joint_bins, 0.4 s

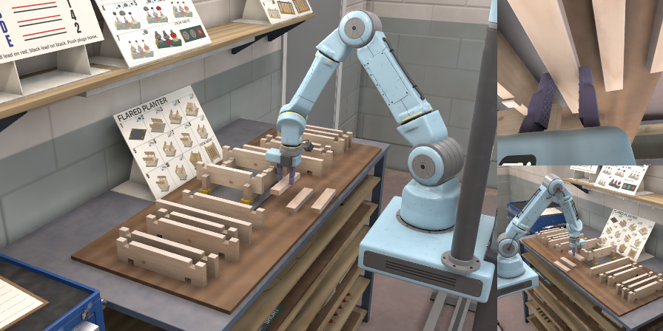R joints 18 35 20 122 -34 31 -76, 485 -16 77, 0 0 -100, -100 0 0, 29. Torso joints 579. Base. Camera -176 1446 795, 45 -81 -39, -88 -48 0

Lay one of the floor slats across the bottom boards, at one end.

136 100 138 120 146 166 128 2 128 128 128 128
